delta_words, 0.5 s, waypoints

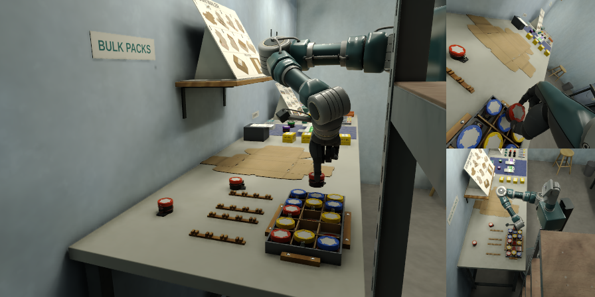R 242 276 839, 0 100 2, 24 -2 97, 23, tips 15 20 124, 15 71 125, 7 45 63, -10 43 56, -22 42 51. Base. Camera 367, -1 23 97, 100 3 0

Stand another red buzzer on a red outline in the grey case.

R left 44 down 5 near 119 ccw 26 close 15t501510498i501490498m500500500r500500500l501499501 B500500500
